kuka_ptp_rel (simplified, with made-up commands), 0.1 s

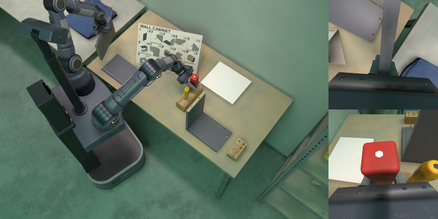R joints -9 64 0 76 96 -65 127, 635 -255 137, 33 -68 -65, -90 -44 0, 42. L joints 27 17 3 115 -28 44 32, 362 373 180, -1 0 -100, -61 80 0, 16. Torso joints 570. Base. Camera -75 -1059 1924, 23 39 -89, 82 -57 -4

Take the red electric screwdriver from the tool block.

R: GRIP(31.9)
L: GRIP(0.0)
